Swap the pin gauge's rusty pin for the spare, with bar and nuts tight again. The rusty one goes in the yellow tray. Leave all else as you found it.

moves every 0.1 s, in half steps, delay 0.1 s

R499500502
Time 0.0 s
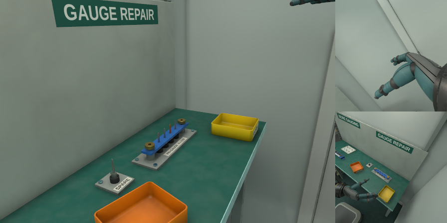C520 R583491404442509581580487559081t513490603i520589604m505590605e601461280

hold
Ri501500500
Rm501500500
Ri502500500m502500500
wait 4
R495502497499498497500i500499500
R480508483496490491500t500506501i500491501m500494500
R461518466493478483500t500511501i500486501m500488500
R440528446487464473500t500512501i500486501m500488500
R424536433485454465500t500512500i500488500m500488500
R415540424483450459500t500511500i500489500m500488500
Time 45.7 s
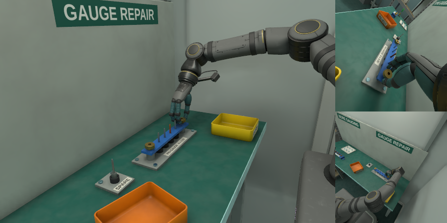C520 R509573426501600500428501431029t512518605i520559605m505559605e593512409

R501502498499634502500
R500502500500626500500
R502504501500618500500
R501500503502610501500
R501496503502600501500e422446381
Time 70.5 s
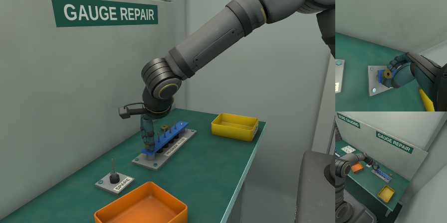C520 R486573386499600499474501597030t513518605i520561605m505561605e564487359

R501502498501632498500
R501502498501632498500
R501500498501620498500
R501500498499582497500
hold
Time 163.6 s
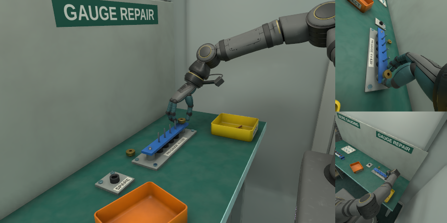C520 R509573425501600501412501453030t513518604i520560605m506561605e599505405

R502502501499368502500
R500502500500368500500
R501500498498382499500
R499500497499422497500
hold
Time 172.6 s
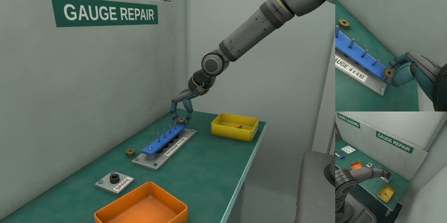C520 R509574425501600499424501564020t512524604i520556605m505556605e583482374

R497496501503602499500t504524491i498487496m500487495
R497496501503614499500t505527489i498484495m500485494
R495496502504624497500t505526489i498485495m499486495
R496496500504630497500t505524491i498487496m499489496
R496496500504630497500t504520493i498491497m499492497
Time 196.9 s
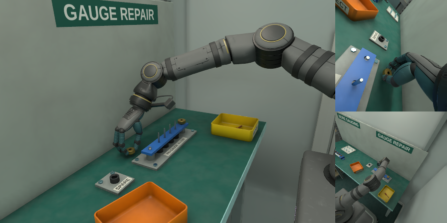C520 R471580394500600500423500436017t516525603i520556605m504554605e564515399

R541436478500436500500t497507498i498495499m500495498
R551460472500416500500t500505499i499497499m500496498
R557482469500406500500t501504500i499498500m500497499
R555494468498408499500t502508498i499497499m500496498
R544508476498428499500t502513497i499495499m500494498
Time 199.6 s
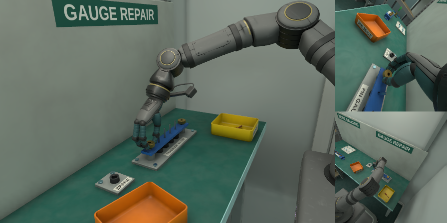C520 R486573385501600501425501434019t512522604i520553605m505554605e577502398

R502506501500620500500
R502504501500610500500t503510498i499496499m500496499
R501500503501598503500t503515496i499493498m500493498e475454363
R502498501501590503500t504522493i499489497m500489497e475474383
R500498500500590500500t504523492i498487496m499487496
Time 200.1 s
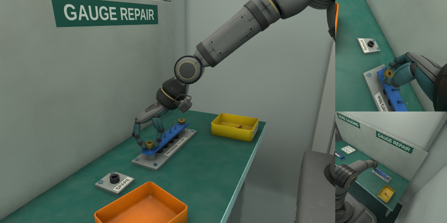C520 R486573385501600500401501516019t512523604i520555605m505555605e576483371

R500498500500594500500m499488496
R499498502503602499500t503516495i498489496m499490496
R499498502504612500500t502512496i498491497m500492497
R499498502505622498500t501508498i499493498m501494498
R499498502503630499500t500506499i499494499m501496499
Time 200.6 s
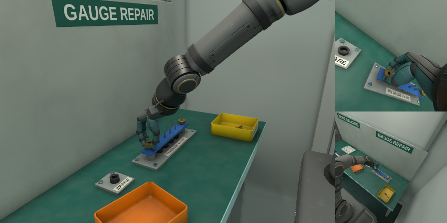C520 R486573386500600498438501578018t514524604i520555605m505555605e569483353

R500500500503632499500i499495499
R500500500503632499500t500507498i499496499m500497499
R500500500501632498500t501506498i499497499m500498499
R501500498501632498500t501505499i500498499
R503500499500624500500t501504499
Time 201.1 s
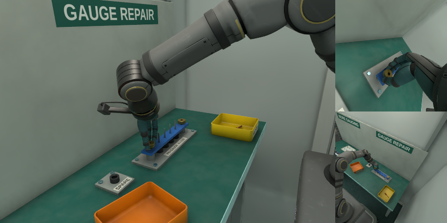C520 R486573386500600500522500598020t513522605i520554606m506555605e552496348

R503500499501586498500t502508498i499496499m500496499
Rt502513497i498493498m499493498
Rt502518494i498490497m499491496
R500498500500502500500t502519494
Rt501517495m500492497
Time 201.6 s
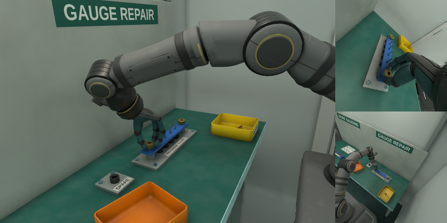C520 R486573386500600500579499562019t514523604i520555605m505554605e542510351

Rt501516495
Rt501512497i499493498m500494498
Rt500504499i500498499m500498499
R502498501499492502500t500499500i500501500m499500500
R502500501499454502500t500499500i500501500m500501500
R501498503500412500500t500498500i500502500m500502500
R502498501500382500500t500498500i500502500m500503500
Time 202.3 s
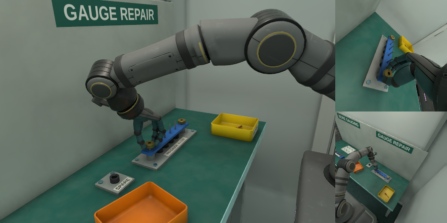C520 R486573386500600500577500564021t514522604i520556605m505555605e543508350

R502498501500370500500t500497500i500503500m500503500
R502498501500368500500t500497500
R500500500500368500500t499498500i500503500m500502500
R501500498500368500500
R501502498500370500500
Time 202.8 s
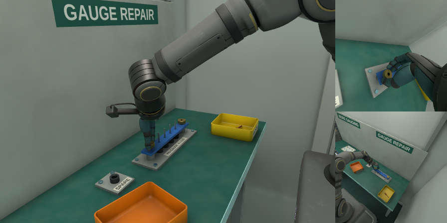C520 R486573386500600500488500599028t514519604i520560605m505559605e560489348

R503500499498380499500
R502500501498390499500
R501500503497400501500
R500500504499408502500
R498498504499414502500
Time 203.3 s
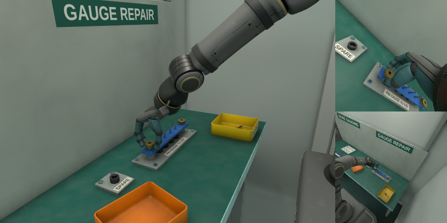C520 R486574385502600500415502552030t513518604i520561605m505560605e572482357

R496498503499414502500e528522611
R496496503496406503500
R496496503495394502500
R495492504495384502500e513586640
R495490504495376502500e490600619
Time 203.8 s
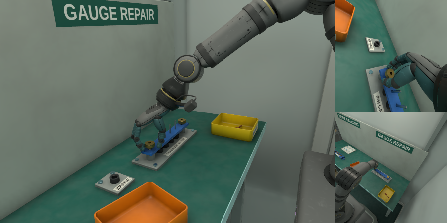C520 R486574385502600502401502484030t513518604i520561605m505560605e578488382

R498494504495370502500e463608589
R501498503496368500500
R501500503497368501500
R501500503498374499500
R502502501498410499500
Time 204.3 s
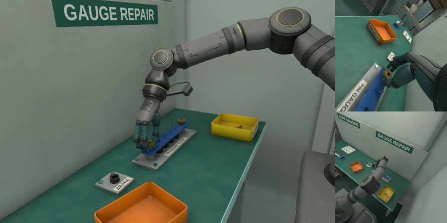C520 R486573385500600501449501414030t513518604i520561605m505560605e570510400

R503502499498452499500
hold
hold
R500498500
Rt499502500i500497500m500498500
Rt499505500i500495500m500495500
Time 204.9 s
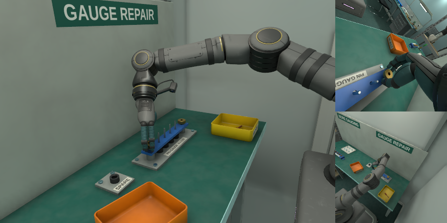C520 R486573386500600500496500400030t513518604i520561605m505560605e560518397

R500498500500502500500i500495500
Rt500504499i499498499m500499499
R500498500500508500500t502517495i499493498m500494497
R500498500500542500500t504531487i498486495m500487494
R500498500500584500500t506541477i497480492m499481491
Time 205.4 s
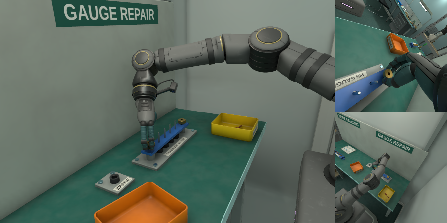C520 R486573386500600500495500400021t513522604i520556605m505556604e561518397

R501496498500616500500i497480492
R501496498500628500500t506540477i497479491m499482491
R502498496500632500500t505536481i498480492m502486494
R502498496500632500500t505532485i498484494m503490496
R502500496500628500500t504525490i498487496m505495498
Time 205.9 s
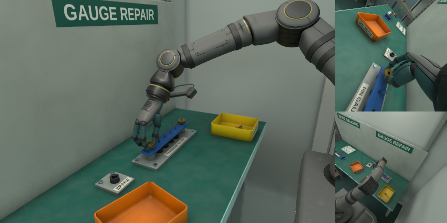C520 R486573386501600500426501433015t511525604i520555605m500550603e577501397

R502502496500622500500t505518494i498492498m502496498
R501500498502610501500t505511497i498495499m501498499e482434362
R501498498501598503500t506508498i498496499m501498499
R499498497499590502500t505505499i498496499m501499500e474476385
R499498497499590502500t504506499i498495499m501498500
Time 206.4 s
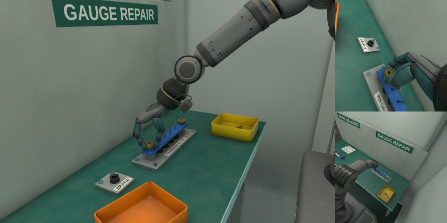C520 R486574386501600500400501509018t510524604i521555605m505554604e576483370

R498498499500594500500t504512497i498492498m500495499e470500414
R498496499503600499500t505522492i498487496m500490496
R497496501504612500500t505526490i498484495m499486495
R497496501504622500500t505525490m500487495
R497496501504628500500t504524491i497486495m500488496
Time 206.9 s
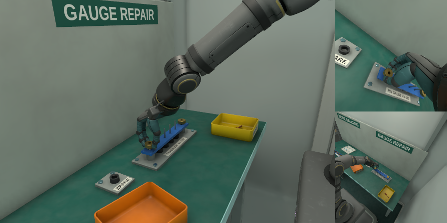C520 R486573385501600498437502577017t513525604i521555605m505555604e569483353

R499498502504632500500t504521492i497489496m500492497
R499498502503632499500t503516495i497492498m500494498
R499498502503632499500t503512497i498495499m500497499
R500498500501632498500t503509498i499496499m501498499
R500498500501628498500t502506499i499497499m501499500
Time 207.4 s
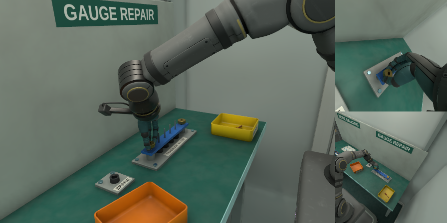C520 R486573386500600500529500596018t513523604i520555605m505554605e552496347

R500498500500592500500t502505499i500498499m501500500
R502498501500548500500t502504499
R502498501t503505499m500498499
Rt503508498i499495499m500496499
Rt503514496i499493498m499494498
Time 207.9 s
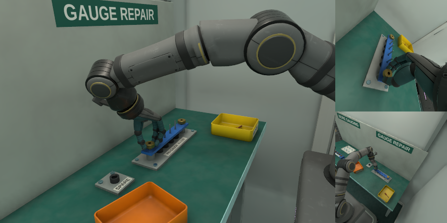C520 R486573386500600500578500562020t512523604i520555605m506556605e542510351

hold
Rt501505499i499498499m500498499
R501498503500494500500t500499500i500501500m501501500
R501498503500460500500t500498500i500502500m501502500
R501498503500416500500t500498500i500502500m500503500
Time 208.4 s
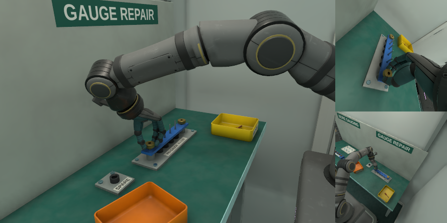C520 R486573386500600500579500562020t513523604i520555605m505555605e542510351

R500498500500384500500t500497500i500503500m500503500e569408480
R503498499500372500500t500497500i500503500m500503500
R501498498500368500500t500497500
R501498498500368500500t500498500m500502500
R501500498500368500500t500499500i500501500
